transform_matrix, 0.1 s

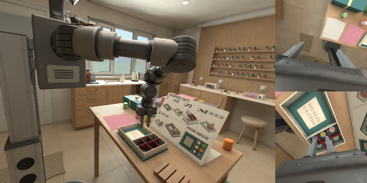R 423 -295 121, 3 3 -100, 95 -31 2, 28. L 428 428 468, 0 0 -100, 0 -100 0, 110. Base. Camera -28 -772 466, 60 76 -22, 79 -60 8
right matrix: 0.310 0.950 0.029 0.423 0.950 -0.310 0.030 -0.295 0.037 0.019 -0.999 0.121; gripper: 0.028
left matrix: 1.000 0.000 -0.001 0.428 0.000 -1.000 0.000 0.428 -0.001 0.000 -1.000 0.468; gripper: 0.110
base: 0.000 0.000 0.000

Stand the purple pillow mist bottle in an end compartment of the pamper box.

right matrix: 0.461 0.886 0.046 0.439 0.885 -0.463 0.047 -0.279 0.063 0.019 -0.998 0.133; gripper: 0.032
left matrix: 1.000 0.000 0.000 0.428 0.000 -1.000 0.000 0.428 0.000 0.000 -1.000 0.468
